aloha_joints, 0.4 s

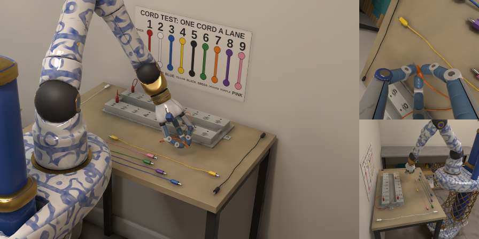R joints -23 41 -36 127 -32 14 -69, 424 -183 54, 5 -51 -86, -7 85 -51, 11, tips 0 -14 145, 12 6 145, -12 6 146. Torso joints 527. Base. Camera -867 -802 940, 78 39 -49, 47 -88 5
[-0.400, 0.712, -0.636, 2.221, -0.563, 0.248, -1.204, 0.08, 0.000, -0.014, 0.145, 0.012, 0.006, 0.145, -0.012, 0.006, 0.146, 0.527, 0.000, 0.000, 0.000]

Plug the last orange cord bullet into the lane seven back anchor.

[-0.390, 0.687, -0.629, 2.222, -0.562, 0.269, -1.215, 0.00, 0.000, -0.012, 0.145, 0.007, 0.005, 0.143, -0.007, 0.004, 0.143, 0.528, 0.000, 0.000, 0.000]
